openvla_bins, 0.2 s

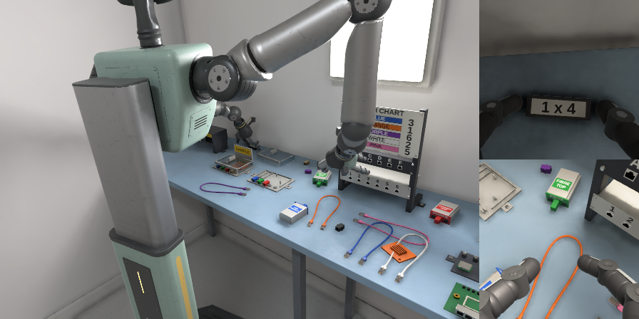R 316 31 1074, 7 35 93, 100 -8 -4, 34, tips 0 -27 145, 23 103 129, 0 25 147, -23 102 130. L 71 -77 1744, 43 65 63, 61 31 -73, 68, tips 0 44 145, 23 -102 129, 0 -42 147, -23 -102 129. Base. Camera 660, -9 -91 -40

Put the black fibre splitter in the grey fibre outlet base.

128 128 128 128 128 128 69 128 128 128 128 128 128 128 128 128 128 128 128 128 129 128 128 128 128 128 128 125 128 128 128 128 128 131 128 128 128 128 128 128 128
